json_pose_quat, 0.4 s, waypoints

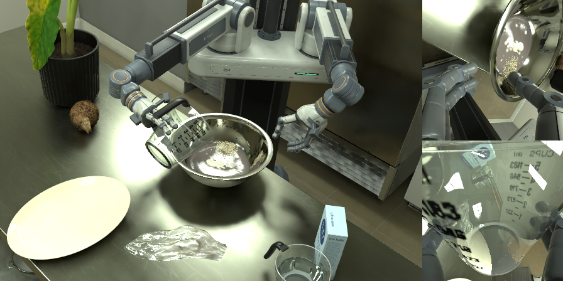R 653 -341 210, 74 64 -21, 36 -11 93, 109, tips 0 -63 146, 12 66 148, -12 61 147. L 558 -12 148, -9 -57 -82, -14 -81 57, 42, tips 0 30 145, 12 -29 147, -12 -29 147. Camera 1806 -327 1144, -78 6 -63, 2 100 7
{"right": {"position": [0.653, -0.341, 0.210], "rotation": [0.163, 0.431, 0.647, 0.607], "gripper": 0.109, "thumb": [0.000, -0.063, 0.146], "index": [0.012, 0.066, 0.148], "middle": [-0.012, 0.061, 0.147]}, "left": {"position": [0.558, -0.012, 0.148], "rotation": [0.300, 0.950, -0.079, -0.022], "gripper": 0.042, "thumb": [0.000, 0.030, 0.145], "index": [0.012, -0.029, 0.147], "middle": [-0.012, -0.029, 0.147]}}

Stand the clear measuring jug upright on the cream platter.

{"right": {"position": [0.674, -0.394, 0.185], "rotation": [0.135, 0.553, 0.558, 0.604], "gripper": 0.095, "thumb": [0.000, -0.031, 0.146], "index": [0.012, 0.043, 0.151], "middle": [-0.012, 0.038, 0.148]}, "left": {"position": [0.559, -0.007, 0.157], "rotation": [0.300, 0.950, -0.079, -0.023], "index": [0.012, -0.028, 0.147], "middle": [-0.012, -0.028, 0.147]}}
